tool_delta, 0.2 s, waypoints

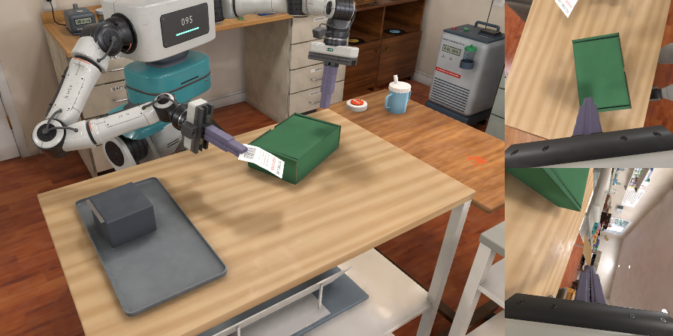R -36 546 932, 77 16 -62, 19 -98 -2, 0. L 201 544 1191, -12 97 -23, -81 4 58, 0. Base. Camera 695, -1 54 84, 100 1 0

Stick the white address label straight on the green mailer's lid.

R615504464502481503499 L499500500500499500500 B500500501
